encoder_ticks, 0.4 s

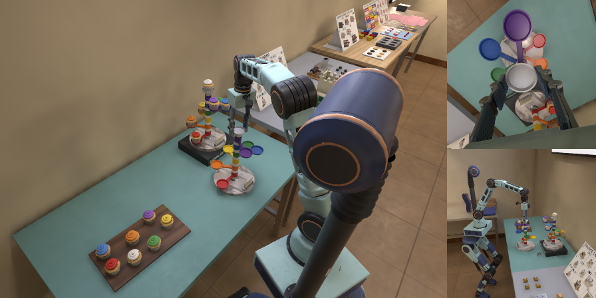R joints -19 25 -32 84 14 74 164, 544 -31 313, 0 0 -100, -4 100 0, 55. Torso joints 327. Base. Camera -244 498 996, 66 -39 -64, -48 -88 4
1826,2335,1683,3006,2204,2894,3915,55,327,0,0,2048

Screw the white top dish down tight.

1903,2319,1793,3007,2153,2887,3376,70,327,0,0,2048
